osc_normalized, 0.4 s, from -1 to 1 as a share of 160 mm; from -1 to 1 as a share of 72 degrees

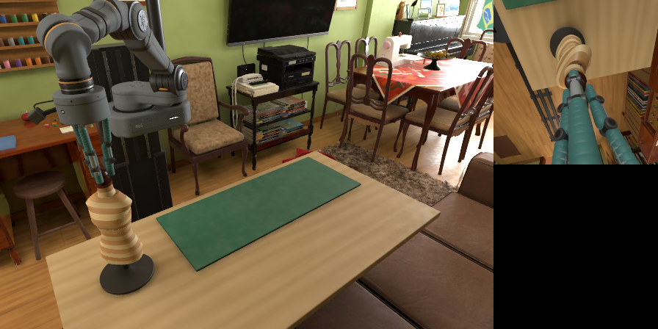R 493 -226 1139, 3 0 -100, 84 55 2, 27. Base. Camera 1221 -324 1526, -71 51 -49, 58 81 -1

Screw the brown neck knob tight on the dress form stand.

[0.000, 0.000, 0.000, -0.001, 0.004, -0.003, 0.42, 0.000, 0.000, 0.000]
